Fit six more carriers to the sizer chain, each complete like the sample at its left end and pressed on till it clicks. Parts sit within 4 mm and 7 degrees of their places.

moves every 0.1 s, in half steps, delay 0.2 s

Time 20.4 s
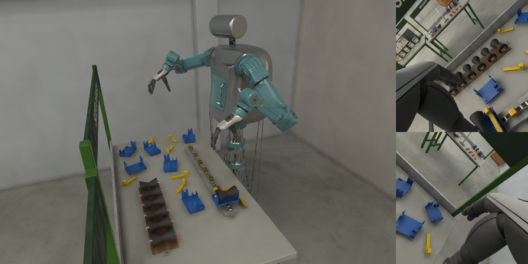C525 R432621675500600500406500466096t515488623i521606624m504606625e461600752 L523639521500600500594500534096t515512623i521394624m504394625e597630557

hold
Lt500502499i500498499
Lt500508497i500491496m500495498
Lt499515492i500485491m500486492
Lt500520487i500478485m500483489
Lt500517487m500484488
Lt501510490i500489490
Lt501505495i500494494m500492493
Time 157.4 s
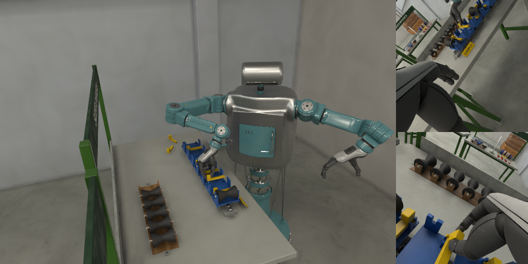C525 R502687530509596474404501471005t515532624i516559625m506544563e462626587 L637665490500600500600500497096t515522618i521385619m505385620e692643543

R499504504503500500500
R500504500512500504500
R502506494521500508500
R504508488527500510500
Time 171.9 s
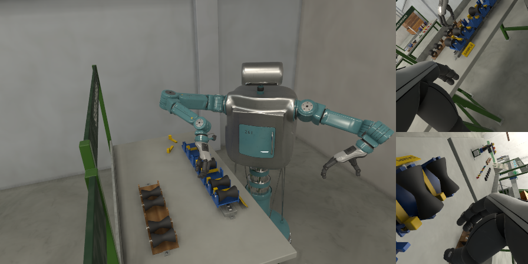C525 R489677522465593487534500406046t515516624i521577625m504577626e453615606 L637665490500600500600500497096t515522618i521385619m505385620e692643542

R370528502508500479500e487528532
R371528501508502479500e492532519
R377524500506502477500e496536499
R380524502508502479500e501538481
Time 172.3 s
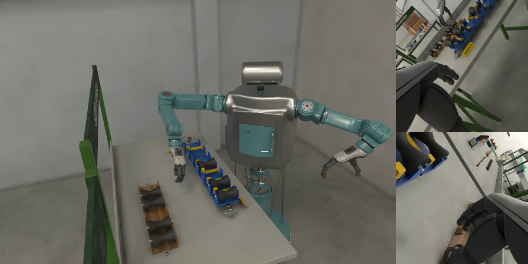C525 R463682523481598494533500406046t515516624i521577625m504577626e448620617 L637665490500600500600500497096t515522618i521385619m505385620e692643543

R393522501506500482500e506532465
R411518500505500486500
R448510500503500492500
hold
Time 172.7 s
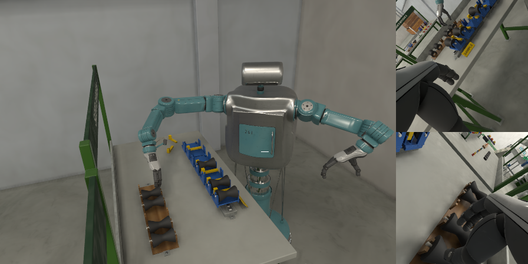C525 R437688523498600499532500405046t515516624i521577625m504577626e449629611 L637665489500600500600500497096t515522618i521385619m505385620e692642543

hold
hold
R497500500
hold
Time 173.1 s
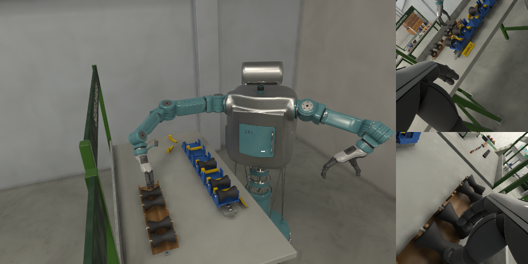C525 R433689523500600500532500405046t515516624i521577625m504577626e450630610 L637665490500600500600500497096t515522618i521385619m505385620e692642543

R500500500
R500516500
R499542502
R497560500t500506500i500495500m500494500
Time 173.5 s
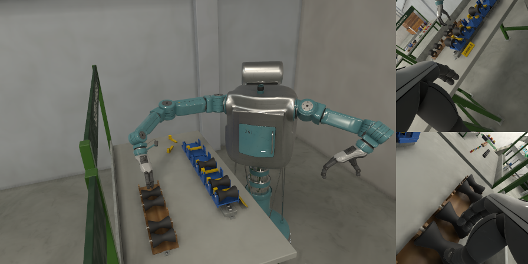C525 R432689523500600500532500405046t515516624i521577625m504577626e450630610 L637665490500600500600500497096t515522618i521385619m505385620e692642543

R498556499
R500544500t500506500i500495500m500494500
R500534500t500505500i500495500m500494500
R500522500t500504500i500495500m500494500
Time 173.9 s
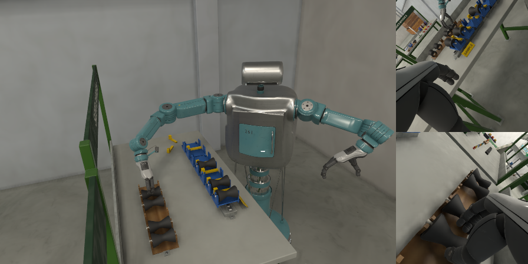C525 R432699523500600500532500405038t515520624i521574626m504573626e450635608 L637665490500600500600500497096t515522618i521385619m505385620e692642543

R500510500t500504500i500495500m500494500
Rt500504500i500494500m500500499
Rt500504500i500495500
Rt500499500i500494500
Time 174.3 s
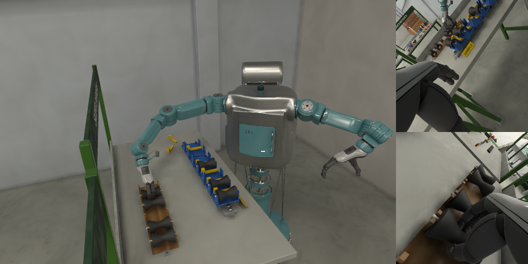C525 R432703523500600500532500405028t515525624i521568626m504568626e451637607 L637665490500600500600500497096t515522618i521385619m505385620e692642543

Rt500503499i500497499m500496499
Rt500509498i499494498m500494499
Rt501515496i499491497m500493499
Rt501516496
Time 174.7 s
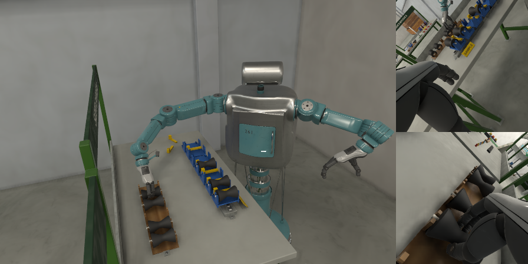C525 R432703523500600500532500405027t515525625i521565626m504569625e451637607 L637665490500600500600500497096t515522618i521385619m505385620e692642543

R500494500i500490497m500493498
R500466500t501515496
R506434502
R533420509e487450535
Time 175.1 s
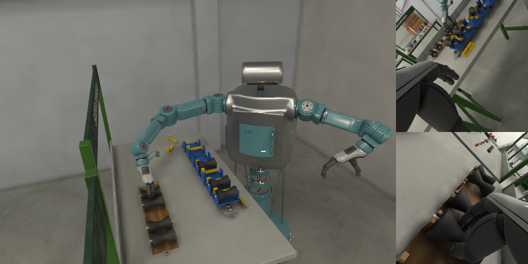C525 R432703523500600500532500405024t515528624i521565625m504567626e451637607 L637665490500600500600500497096t515522618i521385619m505385620e692642543

R564424517e485448551
R591442521e488458558
R606456525e491470553
R613464528e494474545
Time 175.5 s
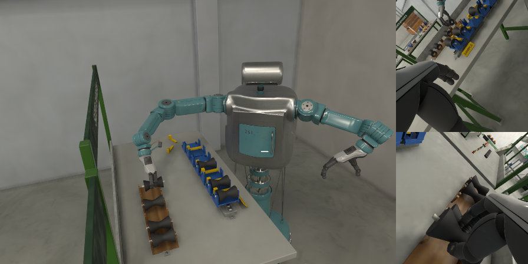C525 R438689525499600500532500405023t515527624i521564625m504567626e448629614 L637665490500600500600500497096t515522618i521385619m505385620e692643543

R615466529e497474535
R617468530e498478523
R617470530e502480514
R617480530e503480502
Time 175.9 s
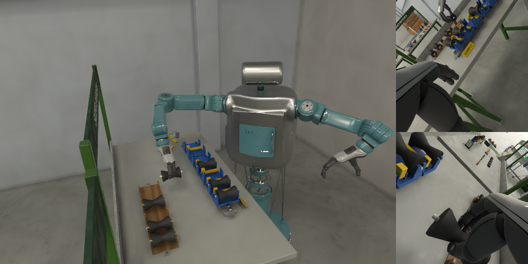C525 R461681531499600500532500405023t515527624i521564625m504567626e447623624 L637665490500600500600500497096t515522618i521385619m505385620e692643543

R618488528
R617496530
R612500529
R598508524501502498500
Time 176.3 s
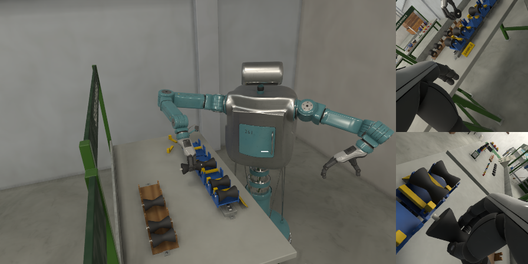C525 R488676537499600500532500405023t515527624i521564625m504567626e448618623 L637665490500600500600500497096t515522618i521385619m505385620e692643543

R580514519
R546510511
hold
hold
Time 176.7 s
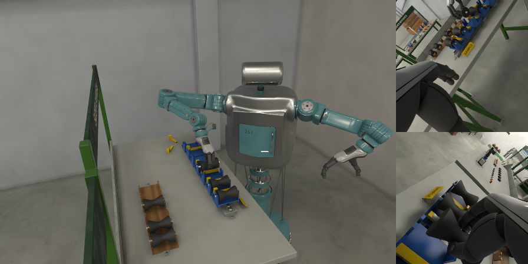C525 R506678542499600500531500405023t515527624i521564625m504567626e449616617 L637665490500600500600500497096t515522618i521385619m505385620e692643543

hold
R500500500
R500504500499498502500
R500510500498498503500
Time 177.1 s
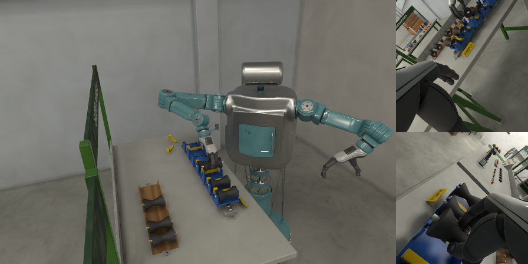C525 R508678542500600500531500405023t515527624i521564625m504567626e449616616 L637665490500600500600500497096t515522618i521385619m505385620e692643543

R502514501499498504500
R502514501
R500518500499500502500e502502494
R500526500e500506493
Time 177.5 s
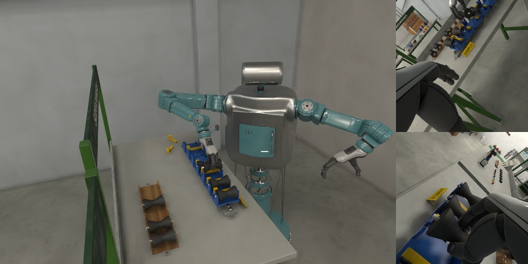C525 R508680542498600500532500405023t515527624i521564625m504567626e449617616 L637665490500600500600500497096t515522618i521385619m505385620e692643543

R500530500e500510493
R500528500
R498524499
R500518500
